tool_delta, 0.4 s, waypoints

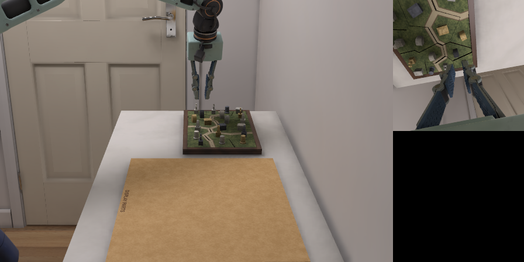R 19 453 1510, -4 95 30, -100 -1 -9, 19. Base. Camera 553, 0 36 93, 100 -1 0

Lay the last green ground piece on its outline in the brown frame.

R504506486493506474539 B500500500
